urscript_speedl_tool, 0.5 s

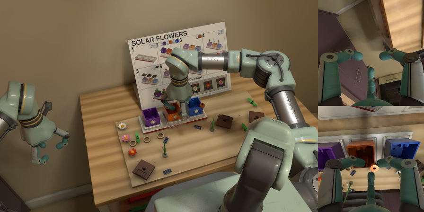R 54 770 704, 1 100 0, 96 -1 -28, 31, tips 0 -24 133, 20 12 132, -20 12 133. L -365 700 477, 0 100 0, 91 0 42, 42, tips 0 29 132, 25 -14 132, -25 -14 132. Base. Camera 847, -2 73 69, 100 3 0

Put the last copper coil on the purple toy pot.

speedl(in_tool([0.025, 0.162, -0.053, -0.01, -0.01, 0.51]), a=5) # right
rq_move(200) # right
set_thumb([0.000, 0.000, 0.000]) # right
set_index([0.000, 0.000, 0.000]) # right
set_middle([0.000, 0.000, 0.000]) # right
speedl(in_tool([0.000, 0.000, 0.000, 0.00, 0.00, 0.00]), a=5) # left
rq_move(179) # left
set_thumb([0.000, 0.000, 0.000]) # left
set_index([0.000, 0.000, 0.000]) # left
set_middle([0.000, 0.000, 0.000]) # left
set_base([0.000, 0.000, 0.000])
